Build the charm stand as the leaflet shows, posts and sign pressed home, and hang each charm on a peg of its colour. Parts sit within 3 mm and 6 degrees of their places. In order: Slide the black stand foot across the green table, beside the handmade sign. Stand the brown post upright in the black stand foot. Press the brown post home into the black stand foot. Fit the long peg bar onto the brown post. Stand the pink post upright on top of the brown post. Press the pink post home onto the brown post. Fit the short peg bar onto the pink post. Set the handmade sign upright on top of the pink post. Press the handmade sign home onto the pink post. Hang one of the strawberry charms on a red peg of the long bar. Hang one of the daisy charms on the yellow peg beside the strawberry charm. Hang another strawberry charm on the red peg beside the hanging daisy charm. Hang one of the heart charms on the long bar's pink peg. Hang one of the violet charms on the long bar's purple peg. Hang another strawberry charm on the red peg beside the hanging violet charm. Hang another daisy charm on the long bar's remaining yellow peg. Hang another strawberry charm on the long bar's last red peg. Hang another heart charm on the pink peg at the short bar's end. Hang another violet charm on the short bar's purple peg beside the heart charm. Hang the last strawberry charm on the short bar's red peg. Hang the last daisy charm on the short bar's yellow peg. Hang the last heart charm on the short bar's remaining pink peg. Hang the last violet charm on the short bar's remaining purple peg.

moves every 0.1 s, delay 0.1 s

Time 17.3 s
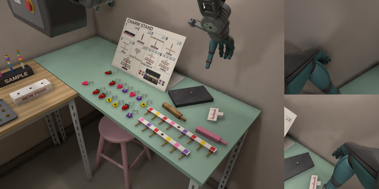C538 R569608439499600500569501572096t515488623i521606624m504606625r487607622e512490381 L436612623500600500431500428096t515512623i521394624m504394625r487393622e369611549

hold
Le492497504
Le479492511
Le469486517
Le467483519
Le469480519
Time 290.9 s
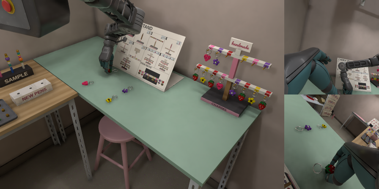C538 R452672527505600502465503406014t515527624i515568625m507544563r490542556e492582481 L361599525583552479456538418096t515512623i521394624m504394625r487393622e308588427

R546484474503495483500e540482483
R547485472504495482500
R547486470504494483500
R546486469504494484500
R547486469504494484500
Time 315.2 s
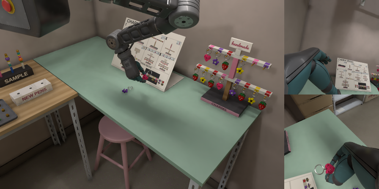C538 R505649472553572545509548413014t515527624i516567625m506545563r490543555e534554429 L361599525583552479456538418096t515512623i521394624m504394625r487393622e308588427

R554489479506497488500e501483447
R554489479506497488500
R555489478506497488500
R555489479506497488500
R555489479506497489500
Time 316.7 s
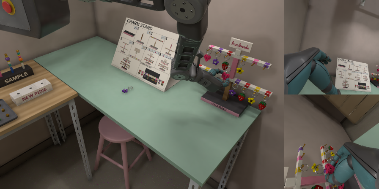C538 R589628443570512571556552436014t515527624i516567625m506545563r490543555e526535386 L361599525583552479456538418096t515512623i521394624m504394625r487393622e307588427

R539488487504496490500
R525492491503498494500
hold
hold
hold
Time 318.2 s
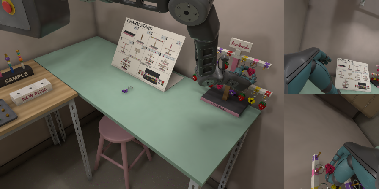C538 R609625444567500574564549441014t516527624i515567625m506545563r490543555e529539392 L361599525583552479456538418096t515512623i521394624m504394625r487393622e307588427

R499507500t500503499i500497499
Rt500499500i500501500
Rt500497500i500503500
Rt500497500i501503500
hold
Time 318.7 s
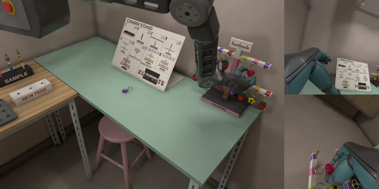C538 R608627444567500574564549441018t516524624i515570625m506545563r490543555e530539394 L361599525583552479456538418096t515512623i521394624m504394625r487393622e307588427

Rt500497500i500501500m500499504r500499503
Ri499501500m500500506r500497506
Rt499498501i499502501m500500506r500497507
Rm500500506r500499506
Ri500501500m500499505r500500504
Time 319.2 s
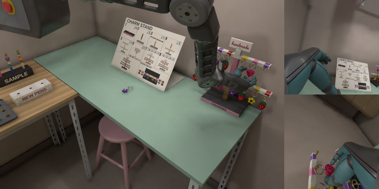C538 R608627444567500574564549441023t515521625i515573626m506544570r490540563e530539394 L361599525583552479456538418096t515512623i521394624m504394625r487393622e307588427

Rm500500502r500500503
Rm500500502
hold
R496500495
R488500487
R477504485498501503500
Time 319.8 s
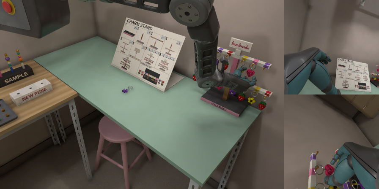C538 R607626442567500574564549441023t515521625i515573625m506543574r490540566e529539392 L361599525583552479456538418096t515512623i521394624m504394625r487393622e307588427

R466511491496502507500
R457517502493503510500
R452521510491504513500
R449521514489504515500
R449520517489503515500
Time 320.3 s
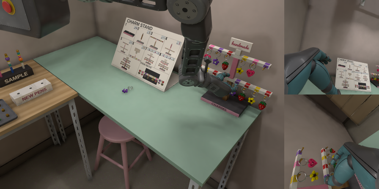C538 R585635443570522568551551431023t515521625i515573625m506543574r490540566e528536389 L361599525583552479456538418096t515512623i521394624m504394625r487393622e307588427

R449520519489502515500
R449519522489502515500
R449517522489502515500
R449515524489501515500
R450515524489500514500
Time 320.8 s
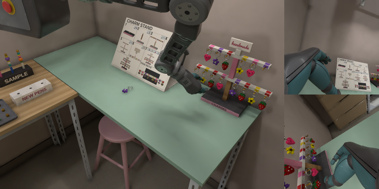C538 R559645453562552559536548420023t515521625i515573625m506543574r490540566e530539394 L361599525583552479456538418096t515512623i521394624m504394625r487393622e307588427

R450514525489500514500e509515527
R450513526489500514500e510513532
R450511527489500514500e508516535
R451511526489499514500e506518537
R449512525488498514500e505517541
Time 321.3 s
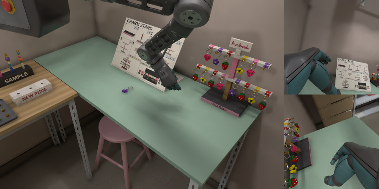C538 R533653465546576546525539411023t515521625i515573625m506543574r490540566e534548410 L361599525583552479456538418096t515512623i521394624m504394625r487393622e308588427

R450510526488497514500e502518544
R449510526488497513500
R449510524488497513500
R448511523487497513500
R448511522487496513500
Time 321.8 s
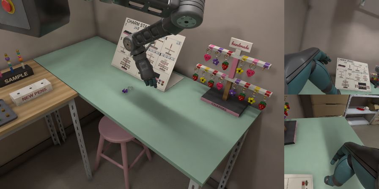C538 R507659476525592530523524406023t515521625i515573625m506543574r490540566e533557433 L361599525583552479456538418096t515512623i521394624m504394625r487393622e308587427

R447511520486495512500
R446511517485495512500
R445511515485495511500e477522546
R451511511486495510500e477519540
R461509507489495508500
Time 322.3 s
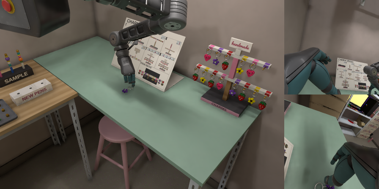C538 R479664484505600507528505404023t515521625i515573625m506543574r490540566e523569456 L361599525583552479456538418096t515512623i521394624m504394625r487393622e308587427

R475506503492497505500
R488502501
hold
hold
R504508500
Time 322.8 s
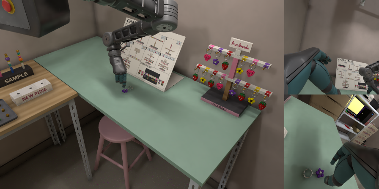C538 R472666484500600500531500405023t515521625i515573625m506543574r490540566e519572460 L361599525583552479456538418096t515512623i521394624m504394625r487393622e308587427

R506517501
R507523501
R506523502
R505519502
R503515500
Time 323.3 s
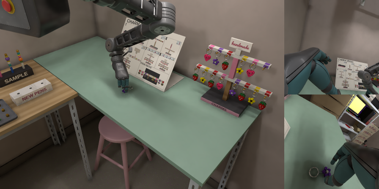C538 R475676485500600500531500405023t515521625i515573625m506543574r490540566e517576461 L361599525583552479456538418096t515512623i521394624m504394625r487393622e308587427

R501508500
R500503500
Rt500506500i500495500
R500501500500501500500i500489500
hold
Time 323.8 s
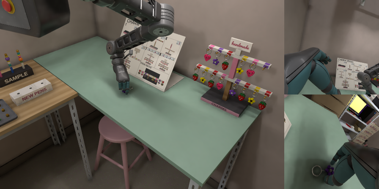C538 R475677485500600500531500405018t515523625i515569625m506543574r490540566e516576461 L361599525583552479456538418096t515512623i521394624m504394625r487393622e308587427

Ri500498500
Rt501508498i501496499
Rt502514496i502491497m500500497r500500497
R500501499t501517496i502486496
Rt501515496m500500497r500500497
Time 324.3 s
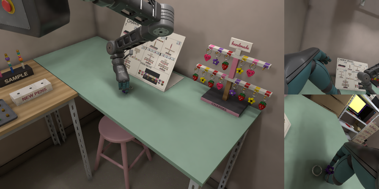C538 R475677485500600500530500405015t515526624i515567625m507544572r490540564e516576461 L361599525583552479456538418096t515512623i521394624m504394625r487393622e308587427

Rm500500497r500500497
Rm500500497r500500497
Rm500500497r500500497
hold
R501495499m500500497r500501497
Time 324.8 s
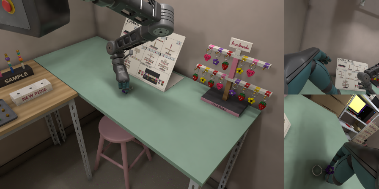C538 R475677485500600500530500405015t515526624i515567625m507544567r490540559e516576461 L361599525583552479456538418096t515512623i521394624m504394625r487393622e308587427

R503486498501500500500
R512479495505500498500m500500497
R527478489510501495500i502486496m500501498r500501499
R540480482513502492500
R547481478514503491500
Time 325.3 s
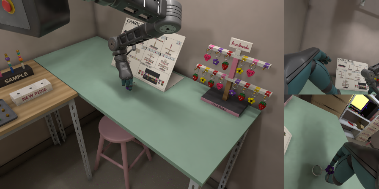C538 R485669481506599511529509405015t515526624i515567625m507545564r490542557e525569451 L361599525583552479456538418096t515512623i521394624m504394625r487393622e308587427

R548482477515503491500m500501499r500501499
R548483477515503491500
R548484476514503490500
R548485476513503489500
R548485476513502489500
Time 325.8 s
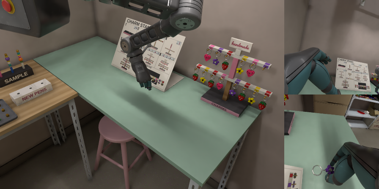C538 R510660470523591535527528408015t515526624i515567625m507545563r490543556e534555425 L361599525583552479456538418096t515512623i521394624m504394625r487393622e308587427

R549485476513502490500
R549485476512502490500
R549486476512503489500
R548486476511502489500
R548486475511502489500
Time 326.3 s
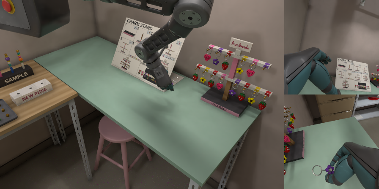C538 R535652459540576552530542415015t515526624i515567625m507545563r490543556e532543401 L361599525583552479456538418096t515512623i521394624m504394625r487393622e308587427

R549486476511502488500
R549486477511502488500
R549486477511502488500e488486476
R549486477510501488500e489489478 Le499502500
R549486477510501487500e491492482
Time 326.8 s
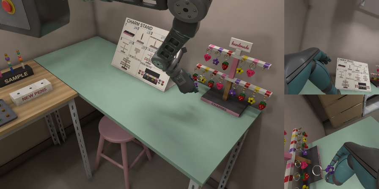C538 R560644448555555562537551422015t515526624i515567625m507545563r490543556e527535387 L361600525583552479456538418096t515512623i521394624m504394625r487393622e307588427

R549485479510501487500
R549485479510501487500
R549485480509500487500
R549484481509500486500
R550483482509500486500
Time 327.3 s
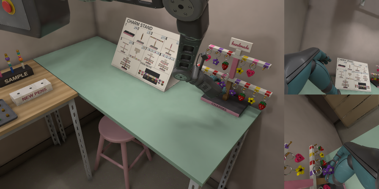C538 R586636438565530570549553431015t515526624i515567625m507545563r490543556e525532384 L361599525583552479456538418096t515512623i521394624m504394625r487393622e307588427

R550482483509499485500
R549482484509498484500
R543483487508498486500
R535486490507499489500
R523490494505500492500
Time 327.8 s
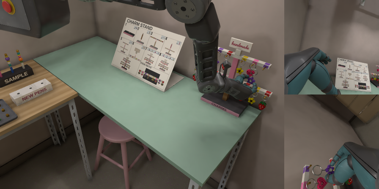C538 R609626431567504574563549440015t515526624i515567625m507545563r490543556e527536388 L361599525583552479456538418096t515512623i521394624m504394625r487393622e307588427

R510496497502500496500
R502499500
hold
hold
R504501504
R508501508499500499500
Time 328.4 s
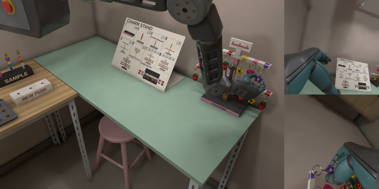C538 R611625430567500574565548441015t515526624i515567625m507545563r490543556e528537389 L361599525583552479456538418096t515512623i521394624m504394625r487393622e307588427

R511501512
R511501512
R509502510
R507503508
R505506505
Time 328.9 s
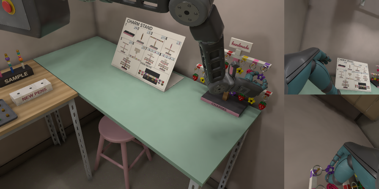C538 R616626436567500574566547441015t515526624i515567625m507545563r490543556e530540394 L361599525583552479456538418096t515512623i521394624m504394625r487393622e307588427

R502508502t500510498i502489497
R500507500t500503499i501496499
Rt500499500i500501500
Rt500497500i499503500
Rt500496500i499504500
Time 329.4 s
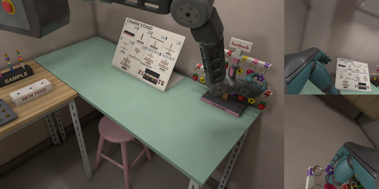C538 R617628436567500574565547441018t515524624i515569625m507545563r490543556e531541396 L361599525583552479456538418096t515512623i521394624m504394625r487393622e307588427

Ri500503500
Rm500499504r500499503
Rm500499506r500498506
Ri500501500m500500506r500497506
Rm500500506r500499506
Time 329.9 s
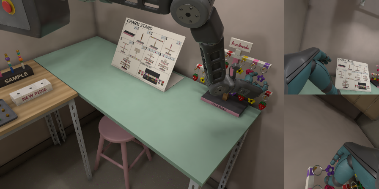C538 R617628436567500574565547441023t514521624i515572625m507544567r490541560e531541396 L361599525583552479456538418096t515512623i521394624m504394625r487393622e307588427

Rm500499505r500500504
Rr500501503
hold
Rm499500501r500500501
R496500496
R490500490m500500501
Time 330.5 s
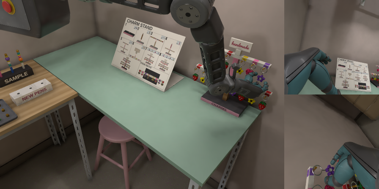C538 R617628436567500574565547441023t514521624i515573625m506543573r490540566e530541396 L361599525583552479456538418096t515512623i521394624m504394625r487393622e307588427

R484501482t500488500i500512500
R480502477t500476500i500524500
R476503473t501471499i501527499
R471503468t501479498i501519498
R468502465
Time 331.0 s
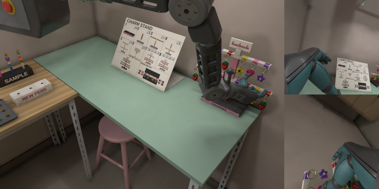C538 R608629426567500574565547440063t515494624i515600625m506543574r490540566e528537390 L361599525583552479456538418096t515512623i521394624m504394625r487393622e307588427

R468500465i500503499e497489491
R473498470e498490495
R479498477e497492496
R487498486e498496497
R494499493e498498499
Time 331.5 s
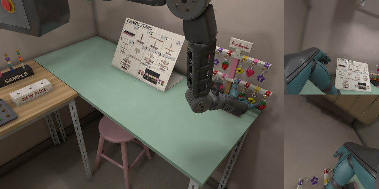C538 R594629411567500574565547441071t515488623i516604624m506543574r490540566e526533387 L361600525583552479456538418096t515512623i521394624m504394625r487393622e308587427

R499499498
hold
hold
hold
hold
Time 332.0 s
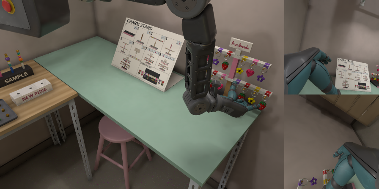C538 R593628410567500574565547441071t515488623i516604624m506543574r490540566e526533387 L361599525583552479456538418096t515512623i521394624m504394625r487393622e307587427

hold
hold
hold
hold
hold
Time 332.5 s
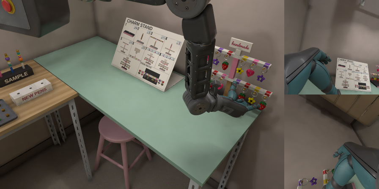C538 R593628410567500574565547441071t515488623i516604624m506543574r490540566e526533387 L361599525583552479456538418096t515512623i521394624m504394625r487393622e307587427

hold
hold
hold
hold
hold
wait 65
done
